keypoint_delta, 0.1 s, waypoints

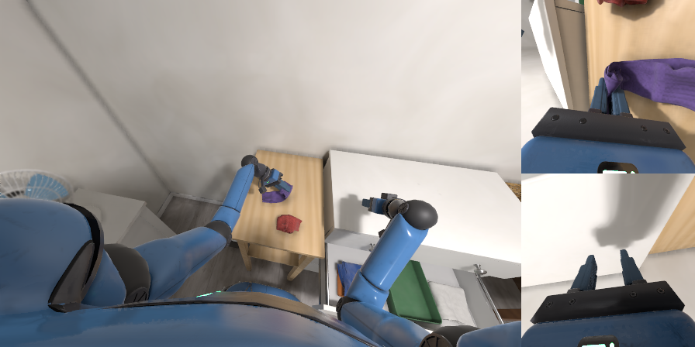R 430 597 324, 12 81 57, -98 0 21, 44. L 123 697 457, 76 63 -17, -58 77 24, 11. Base. Head 11 52. Camera 1054, 0 78 62, 100 0 0

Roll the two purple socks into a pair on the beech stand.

R500499500499501499500501500 L484520505532462490519463496 B501501500 E502500
